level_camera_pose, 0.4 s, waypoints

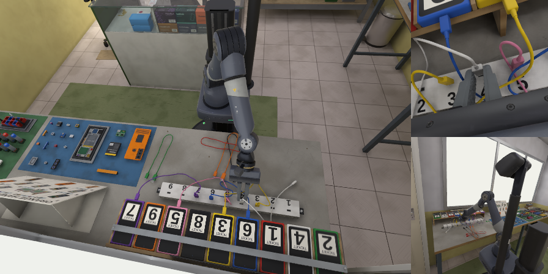R 73 846 257, -11 71 -69, -99 0 16, 15. Base. Camera 908, -7 84 54, 100 8 0
R518711314489571431401500516015 B500500500

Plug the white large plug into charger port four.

R518713314489571431401500516000
